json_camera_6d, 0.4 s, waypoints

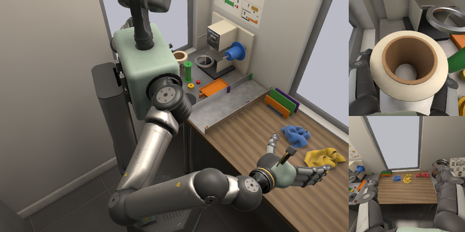R 330 106 747, 76 -27 59, 62 59 -52, 126, tips 0 -75 145, 23 74 147, 0 74 147, -23 74 147. L 30 -399 1991, 80 13 59, 35 69 -63, 122, tips 0 76 144, 23 -77 145, 0 -64 146, -23 -62 147. Base. Camera 1317, -4 -66 -75
{"right": {"position": [0.330, 0.106, 0.747], "rotation": [0.204, -0.759, -0.618, 0.616, 0.590, -0.521], "gripper": 0.126, "thumb": [0.000, -0.075, 0.145], "index": [0.023, 0.074, 0.147], "middle": [0.000, 0.074, 0.147], "ring": [-0.023, 0.074, 0.147]}, "left": {"position": [0.030, -0.399, 1.991], "rotation": [0.492, -0.711, -0.503, 0.350, 0.691, -0.633], "gripper": 0.122, "thumb": [0.000, 0.076, 0.144], "index": [0.023, -0.077, 0.145], "middle": [0.000, -0.064, 0.146], "ring": [-0.023, -0.062, 0.147]}, "base": [0.000, 0.000, 0.000]}

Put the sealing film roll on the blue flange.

{"right": {"position": [0.330, 0.106, 0.747], "rotation": [0.204, -0.759, -0.619, 0.616, 0.591, -0.521], "gripper": 0.126, "thumb": [0.000, -0.075, 0.145], "index": [0.023, 0.074, 0.147], "middle": [0.000, 0.074, 0.147], "ring": [-0.023, 0.074, 0.147]}, "left": {"position": [0.029, -0.403, 1.985], "rotation": [0.492, -0.710, -0.503, 0.350, 0.691, -0.633], "gripper": 0.100, "thumb": [0.000, 0.034, 0.149], "index": [0.023, -0.057, 0.151], "middle": [0.000, -0.047, 0.150], "ring": [-0.023, -0.047, 0.149]}, "base": [0.000, 0.000, 0.000]}
